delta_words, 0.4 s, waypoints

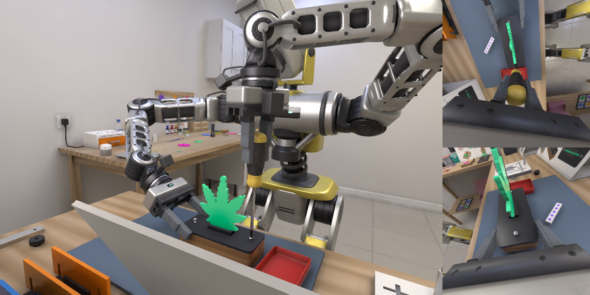R -43 270 523, 74 49 -45, -51 0 -86, 76. L 66 97 458, 1 100 1, 81 -1 59, 29. Base. Camera 314, 1 18 98, 100 -3 0

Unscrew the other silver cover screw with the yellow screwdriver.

R right 0 tipaway 0 close 10 L left 1 up 1 near 1 cw 52 close 10 B500500500
